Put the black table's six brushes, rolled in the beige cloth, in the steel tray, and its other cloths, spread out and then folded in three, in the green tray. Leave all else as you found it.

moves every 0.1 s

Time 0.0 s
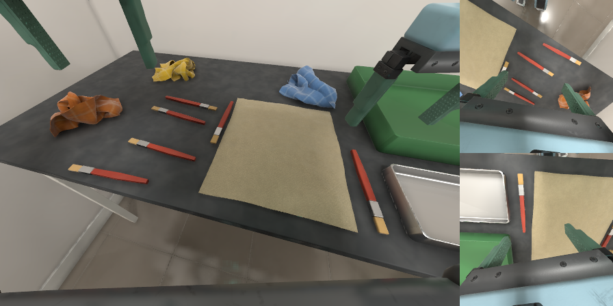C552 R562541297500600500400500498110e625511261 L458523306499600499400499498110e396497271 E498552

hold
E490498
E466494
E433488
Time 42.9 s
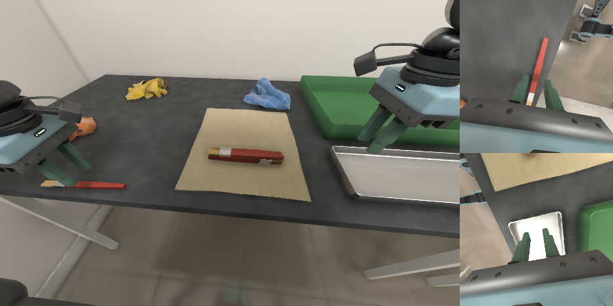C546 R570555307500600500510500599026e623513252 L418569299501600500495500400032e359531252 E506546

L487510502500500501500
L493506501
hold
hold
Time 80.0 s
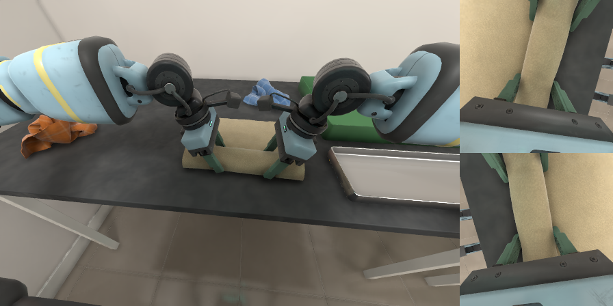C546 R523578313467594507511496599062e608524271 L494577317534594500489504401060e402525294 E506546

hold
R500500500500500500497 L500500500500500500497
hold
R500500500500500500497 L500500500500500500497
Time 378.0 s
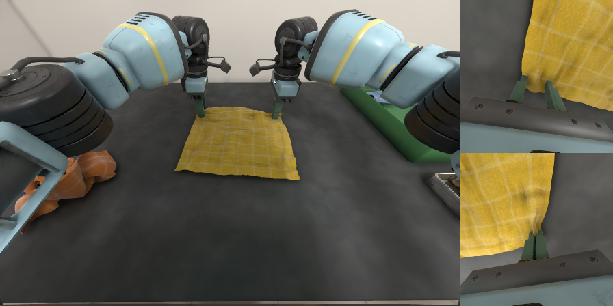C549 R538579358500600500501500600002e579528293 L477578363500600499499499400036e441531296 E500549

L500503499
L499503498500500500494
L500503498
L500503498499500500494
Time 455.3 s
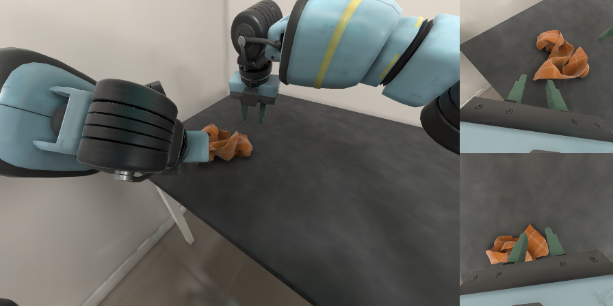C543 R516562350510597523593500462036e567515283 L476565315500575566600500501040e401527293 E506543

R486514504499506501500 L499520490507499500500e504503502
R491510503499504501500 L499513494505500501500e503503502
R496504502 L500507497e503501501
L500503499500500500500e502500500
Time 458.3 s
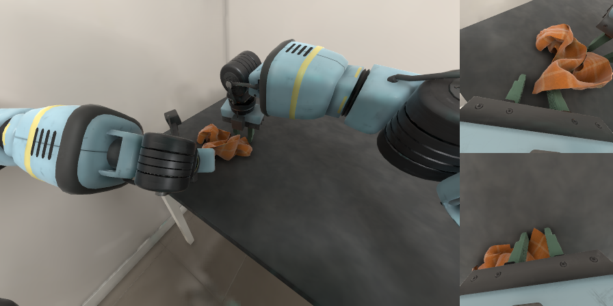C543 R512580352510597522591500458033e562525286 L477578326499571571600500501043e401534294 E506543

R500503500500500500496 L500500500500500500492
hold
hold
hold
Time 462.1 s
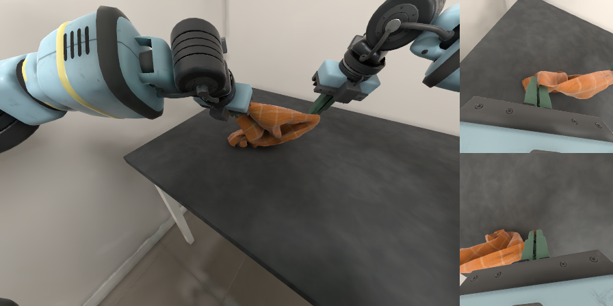C543 R559554346485592537598518495002e611517266 L505552346528571564592500460002e414524297 E506543

R525489496502495509500 L519489513501509500500
R522490496502495508500 L517490511501508500500
R517493497502497505500 L513493507500506499500
R510496498501498503500 L508496505500504499500
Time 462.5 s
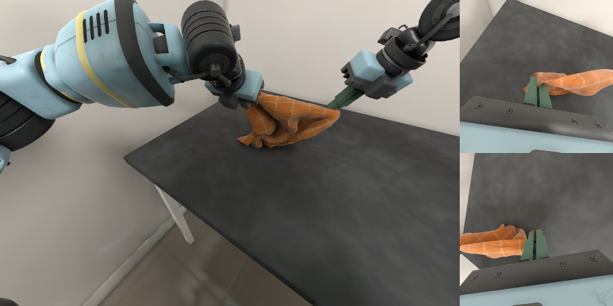C543 R568550345474588539596528501002e619521259 L512548350535571561587500451002e419524298 E506543

R504498499500499502500 L503498502
hold
hold
hold
hold
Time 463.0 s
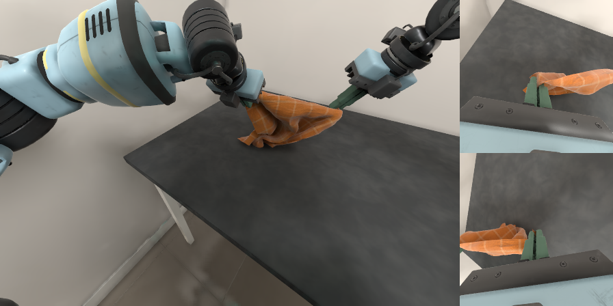C543 R568549344473588539596529501002e620521258 L512548350536571561586500450002e420524298 E506543

B501500494
B504499482
B508498467
L501501501 B511498454
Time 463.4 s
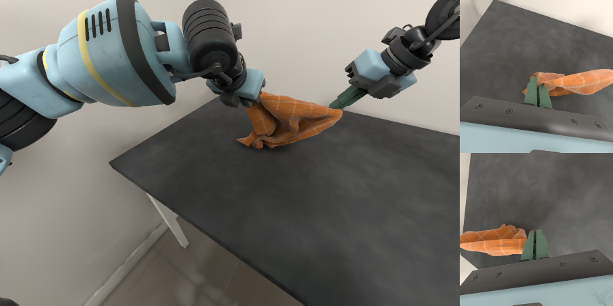C543 R568549344473588539596529501002e619521260 L513548350536571561586500450002e417524296 E506543

B514497443
B515497435
B516496430
B517496429
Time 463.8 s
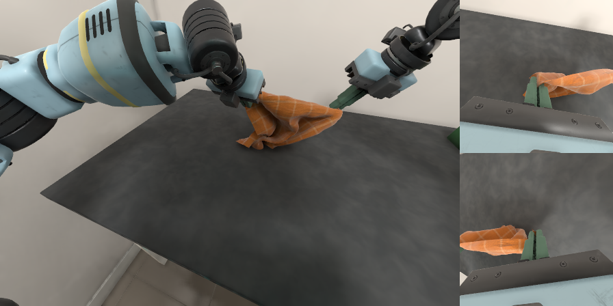C543 R568549344473588539596529501002e618521261 L512548350536571561586500450002e416524295 E506543

B516496430
B515496435
B513497443
B511498453
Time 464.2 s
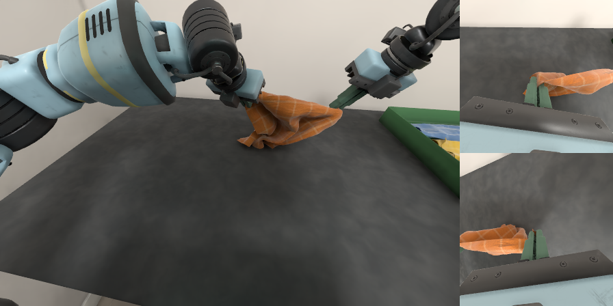C543 R568549344473588539596529501002e618521260 L512548350535571561587500450002e417524296 E506543

B508499466
B504499481
hold
hold
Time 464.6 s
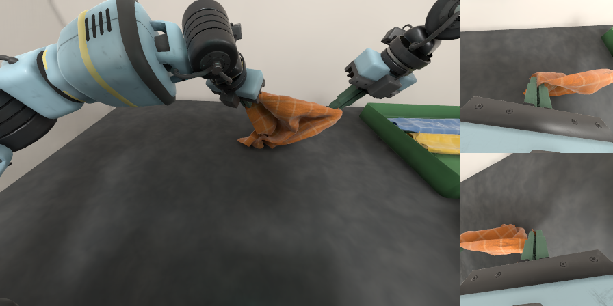C543 R568549344473588539596529501002e620521258 L512548350536571561587500450002e420524298 E506543

hold
hold
hold
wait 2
E498495
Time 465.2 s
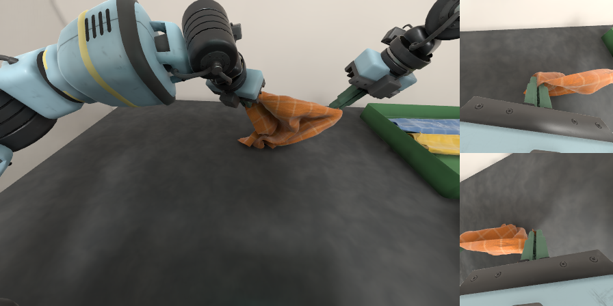C543 R568549344473588539596529501002e620521258 L512548350536571561586500450002e419524298 E506543

E492476
E484450
E478434
E480439
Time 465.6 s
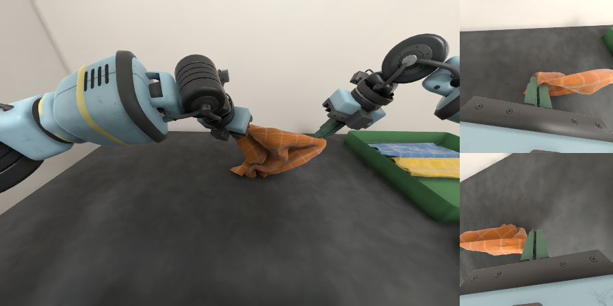C532 R560554347470588537595529508002e618526265 L504553349531571563590500456002e415528291 E502531

hold
hold
hold
hold
hold
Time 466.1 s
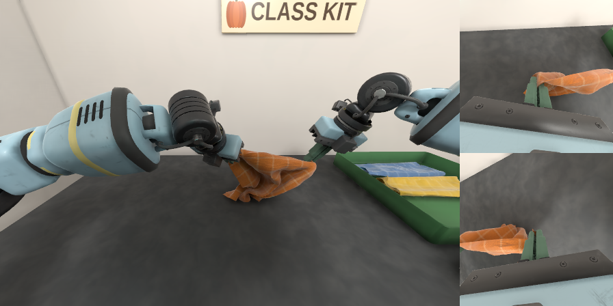C526 R556556349469588536595529511002e616528268 L500555349529571564591500459002e413531287 E500526

hold
hold
R499497500500500501500 L499497500501502500500
R498494500 L497494500501504500500
R496488500500499502500 L495488500502506501500
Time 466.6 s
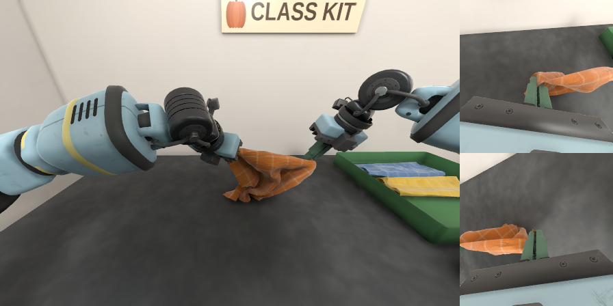C526 R556554349468588536595530511002e616528269 L499553349532570564589500455002e412530287 E500526

R494484500500498504500 L493484501503509502500
R492480501500497505500 L491480501504512502500
R491477501500497506500 L490477501505514502500
R491474501500498507500 L489474501505515502500
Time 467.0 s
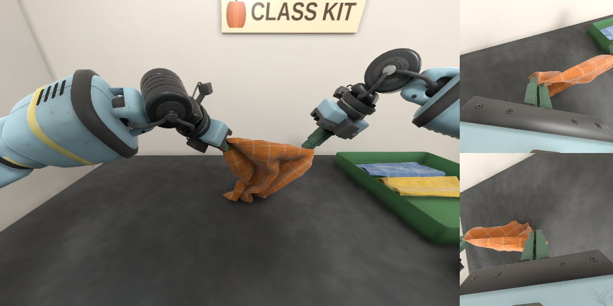C526 R552545349459585534591538515002e614526270 L495544349541567562579507439002e407529285 E500526

R490472500500498507500 L489472501505516502500
R489472500500497507500 L488473500505516502500
R490473501500497507500 L488474500505516502500
R491475500500497506500 L489475501505515503500
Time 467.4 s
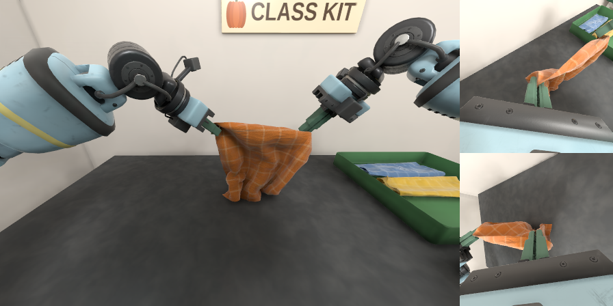C526 R548533349449580532586547518002e611523272 L491532349553564555562514423002e402528282 E500526

R491476500500497506500 L489476501505514503500
R491477500500497506500 L488477500505514502500
R491478500500497506500 L487478500505514502500
R490477500500497506500 L486477500505515502500
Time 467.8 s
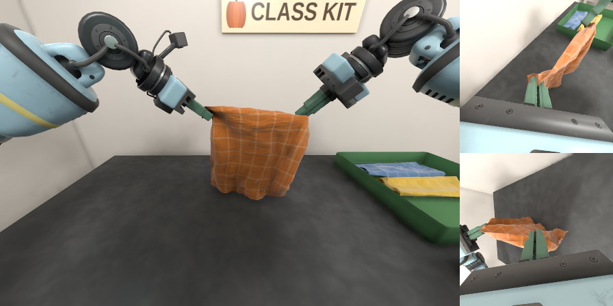C526 R543522349441575530581555522002e606520273 L486522349562562547543522413002e401527282 E500526

R490476500500498507500 L486476500505516503500
R489475500500497507500 L485475501506516503500
R490476500500497506500 L485475501506516502500
R490477500500497506500 L485477500505515502500
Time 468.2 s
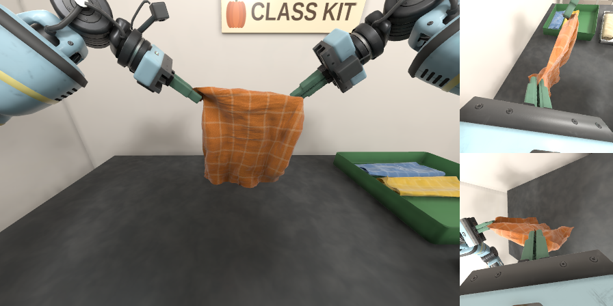C526 R537512349432568527574563525002e601517275 L480511350571561535520531407002e403525282 E500526

R492479500501498506500 L486479500504514503500
R493482500500498505500 L488482500504512502500
R495485500500498504500 L490485500504510502500
R496489500500499503500 L491490500502507502500
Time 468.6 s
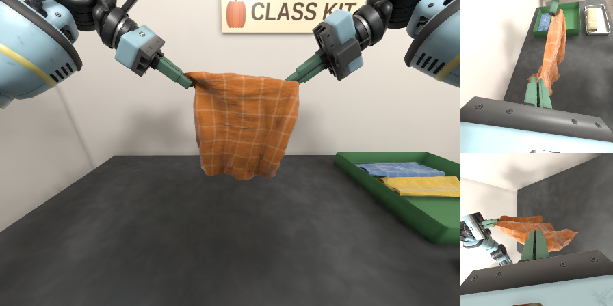C526 R534504350427563525568568527002e596515277 L476503349574562526502537407002e408520282 E500526

R499493500500499502500 L494494500501504501500
R501497500 L496497500
L497499501
L498500501500500500500
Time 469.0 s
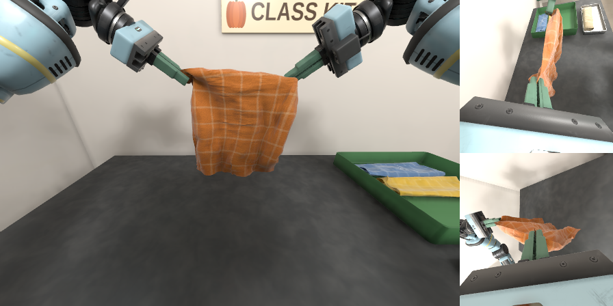C526 R533503349425562525567569528002e595514277 L475502349575562525500538407002e410518282 E500526

hold
hold
hold
hold
